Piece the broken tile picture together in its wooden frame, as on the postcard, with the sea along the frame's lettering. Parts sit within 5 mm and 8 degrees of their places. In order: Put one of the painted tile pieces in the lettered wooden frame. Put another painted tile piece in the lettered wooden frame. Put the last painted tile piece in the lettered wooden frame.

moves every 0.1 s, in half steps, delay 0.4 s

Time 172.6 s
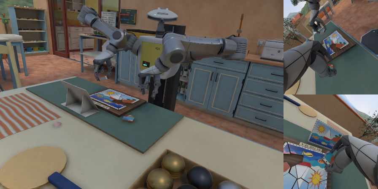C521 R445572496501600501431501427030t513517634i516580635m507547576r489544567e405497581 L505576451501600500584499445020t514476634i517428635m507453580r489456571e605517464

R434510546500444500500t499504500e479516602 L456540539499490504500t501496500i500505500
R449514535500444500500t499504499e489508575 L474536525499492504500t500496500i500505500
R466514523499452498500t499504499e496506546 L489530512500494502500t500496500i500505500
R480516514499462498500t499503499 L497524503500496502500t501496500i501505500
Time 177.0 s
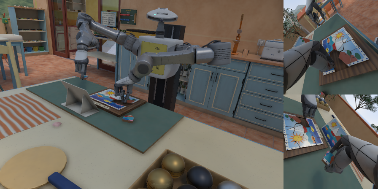C521 R419578513500600500507500400031t513517634i516580635m507547576r489544567e392505621 L483592467500600500590500456000t517458634i518445636m507453575r489456567e590522460

Rt499503499 L501498502
R504498499500504500500t499504500 L504474501
R509498498500510500500t499504500 L509440498
R521498490502526500500t499504500 L520412486
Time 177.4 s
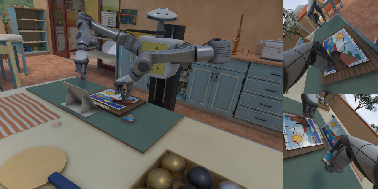C521 R419578513500600500507500400030t513517634i516580635m507547576r489544567e392505621 L483591467500600500590500456000t517458634i518445636m507453575r489456567e590521460

R536498479502542500500t499503500 L532402477
R558498464500554500500t499503500 L549402464500500500500t500501500i500499500e539464517
R572498453500558500500t499503500 L562402453t498514501i499484502m500500503r500501502e545464521
R584498448502560500500t499504499e531490366 L570406446t496526500i498467501m500500504r500501504
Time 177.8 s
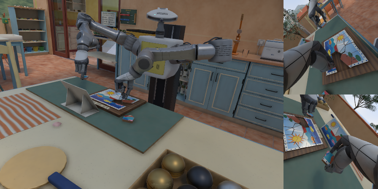C521 R420578512501600500501500400030t513517634i516580635m507547576r489544567e392505619 L485583466500600500590500456000t517458634i518445636m507453575r489455567e593517461

R589498445502560500500t499504499e548482353 L572414445t496525499i499471499m500500504r500501504
R591498443500560500500t499504499e565482351 L574428445
R591498443500560500500t499503500e579484354 L574442447i500495499
R589496443502560499500t499503500e592486361 L572460447
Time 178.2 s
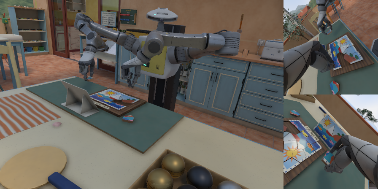C521 R434578503502600501459502409030t513517634i516580635m507547576r489544567e395505599 L497561457500600500590500456014t515471635i517429637m507453578r489456569e603510466

R589496445502560499500t499503500e602490370 L572478445t500501500
R589502445500560498500t499504500e608500379 L572494447
R589506445500560500500t499504500e614508389 L569500448
R586512448500560500500t499504499e618516400 L562506455
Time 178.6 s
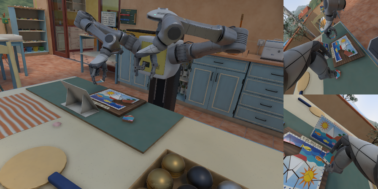C521 R450578493503600501428503431030t513517634i516580635m507547576r489544567e410501570 L510549447499600500590500456037t513486634i517412636m507453580r489457571e611507469

R583520451500560498500t499503499 L552510463
R572526457499558498500t499503499 L537512474
R560530464498558500500t499503500 L522512485
R540532476498552500500t499503500e588526455 L512512494
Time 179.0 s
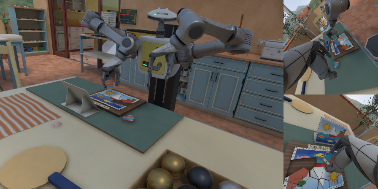C521 R468579481505600500405505468030t513517634i516580635m507547576r489544567e432502547 L525549436500600500590500456038t512487634i516412636m507453580r489457571e617509472

R526532485498544500500t499503500e575514468 L504510499500500500500
R513528495498532500500t499504500e548514480 L500506502
R504526501498518500500t499504500 L499504504
R500522502t499504500
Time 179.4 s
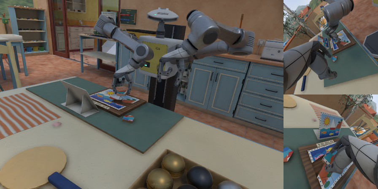C521 R483586472505600497401506510030t513517634i516580635m507547576r489544567e452509535 L532552430500600500590500456038t512487634i516412636m507453580r489457571e618510472

R500514502t499503499 L499500504
R500506502500500500500t499503499
Rt499503499
Rt499503500
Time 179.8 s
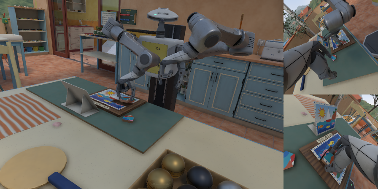C521 R485592470505600495405506529030t513517634i516580635m507547576r489544567e458511532 L532554430500600501590500456038t512487634i516412636m507453580r489457571e619511472

Rt499503500
Rt499504500
Rt499504500
R499498504t499503500
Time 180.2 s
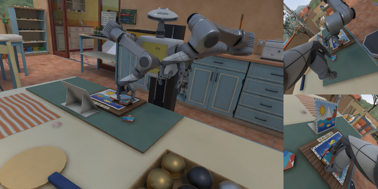C521 R485593470505600496405506530030t513517634i516580635m507547576r489544567e458512532 L532554430500600501590500456038t512487634i516412636m507453580r489457571e619511472

Rt499503500 L497496505
Rt499503499
R499498504t499504499
Rt499504499 L500498502
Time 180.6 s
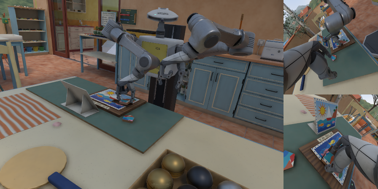C521 R485593470505600496405506529030t513517634i516580635m507547576r489544567e458512532 L532554430500600501590500456038t512487634i516412636m507453580r489457571e619511472

Rt499503500
Rt499503500
R499500504496504499500t499503500
R499502506494506499500t499504500
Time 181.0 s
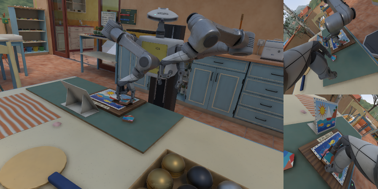C521 R485594470505600496405506529030t513517634i516580635m507547576r489544567e458512532 L532554430500600500590500456038t512487634i516412636m507453580r489457571e619511472

R499502506t499504500
R499502506498502501500t499503500
R499506504498502501500t499503499
R501510502t499503499
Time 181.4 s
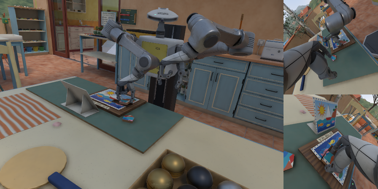C521 R485594470505600493405507532030t513517634i516580635m507547576r489544567e457512532 L532554430500600501590500456038t512487634i516412636m507453580r489457571e619511472

R500512502t499503499
R499510504t499503500
R499508504t499503500
R501506504t499504500
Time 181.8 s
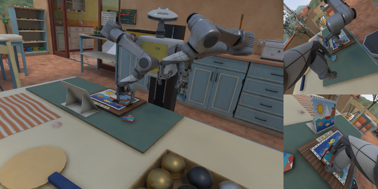C521 R485596470505600492406507533030t513517634i516580635m507547576r489544567e457513532 L532554430500600501590500456038t512487634i516412636m507453580r489457571e619511472

Rt499504500
Rt499503500
Rt499503499
Rt499503499
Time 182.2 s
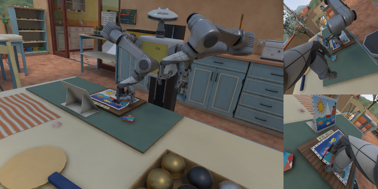C521 R485598471505600492406507533030t513517634i516579635m507547576r489544567e457514532 L532554430500600500590500456038t512487634i516412636m507453580r489457571e619511472

Rt499503499
Rt499503500
R501498502t498503500
R501494502t498503500
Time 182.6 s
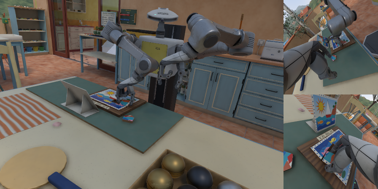C521 R485598471505600492406507533030t513517634i516580635m507547576r489544567e457514532 L532554430500600501590500456038t512487634i516412636m507453580r489457571e619511472

R500490502t498503500
R499488504t499503500
R499490504t499503500
Rt499503499
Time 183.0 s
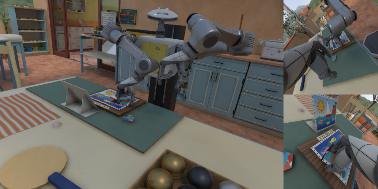C521 R485598471505600492406507533030t513517634i516580635m507547576r489544567e457514532 L532554430500600501590500456038t512487634i516412636m507453580r489457571e619511472

Rt499503499
Rt499503500
Rt499503500i501497500
Rt499503500
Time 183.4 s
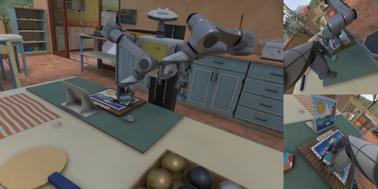C521 R485596471505600492406507533030t513517634i516580635m507547576r489544567e457513532 L532554430500600501590500456038t512487634i516412636m507453580r489457571e619511472

Rt498503500
Rt499503500i500497500
Rt499504500
R500498502t499504500i500496500
